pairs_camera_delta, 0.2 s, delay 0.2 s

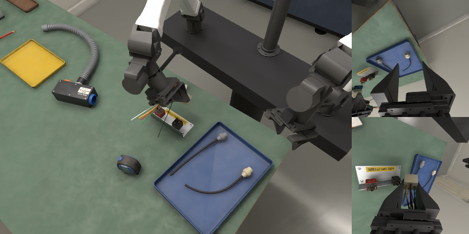R 26 -59 901, 50 69 52, 66 9 -75, 30. L 318 63 793, -31 74 60, 45 67 -59, 60. Camera 866, -6 -53 -84

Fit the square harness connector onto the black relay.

R: position x=+0 y=+8 z=+2 rotation rx=-11.0 ry=-20.8 rz=-12.0 grip=-10 | L: position x=+24 y=-18 z=+1 rotation rx=+5.2 ry=-3.0 rz=-5.2
